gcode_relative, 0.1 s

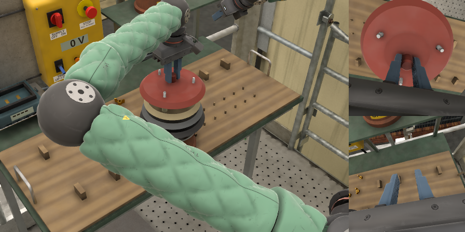R 865 -216 340, 70 -2 -71, -3 -100 0, 31. L 739 93 294, 0 0 -100, 0 100 0, 21. Base. Camera -57 746 1043, 58 -48 -66, -63 -78 1

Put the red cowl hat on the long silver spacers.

T2 G91 G1 X-0.4 Y-0.1 Z-0.1 A0.0 B0.0 C0.0 S40.3
